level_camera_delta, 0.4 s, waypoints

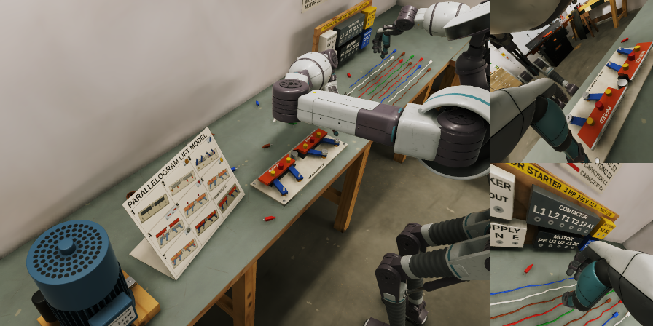R 697 932 1896, 0 100 0, -18 0 98, 38, tips 21 28 154, 34 87 154, 9 87 154. L 345 978 1345, 0 100 0, -38 0 93, 85, tips 21 14 152, 22 -129 153, 8 -55 94. Base. Camera 1085, 0 67 74, 100 0 0

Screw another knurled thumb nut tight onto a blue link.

R500500500500500500501t500500499i500500500m500501500 L489500500500489500490t500494501i500513502m500500499 B500501500
